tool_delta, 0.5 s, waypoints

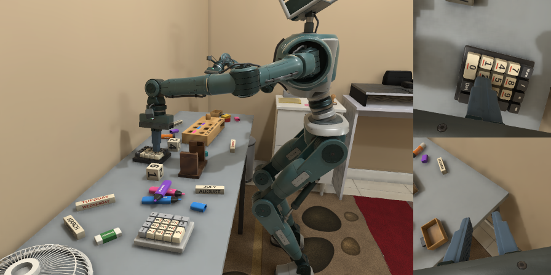R -9 283 1631, -56 64 -52, -68 0 74, 29. L -177 380 919, -4 99 -14, -95 0 31, 0. Base. Camera 426, 0 35 94, 100 0 0

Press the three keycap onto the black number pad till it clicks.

R501501501500500500500 L508501451500500500543 B500500500
